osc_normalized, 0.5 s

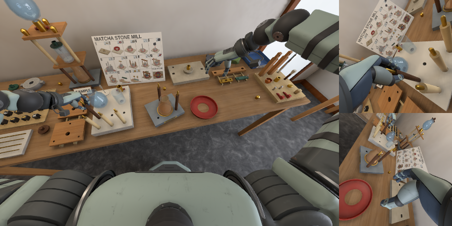R 542 -213 262, 1 0 -100, 33 94 0, 64, tips 12 1 105, 20 78 105, 5 78 106, -8 34 55. L 416 411 165, 0 0 -100, -98 19 1, 12, tips 15 -33 104, 18 -58 106, 3 -56 105, -9 -34 55. Base. Head 0 60. Camera 120 1 624, 50 0 -87, 0 -100 0

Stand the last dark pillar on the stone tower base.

[0.000, 0.000, 0.000, 0.000, 0.000, 0.000, -0.59, 0.000, 0.000, 0.000, 0.000, 0.000, 0.000, 0.000, 0.000, 0.000, 0.000, 0.000, 0.000, 0.019, -0.049, 0.254, -0.001, 0.001, -0.035, 1.00, -0.002, -0.021, -0.005, 0.000, 0.000, 0.000, 0.000, 0.000, 0.000, 0.000, 0.000, 0.000, 0.000, 0.000, 0.000, 0.000, 0.000]
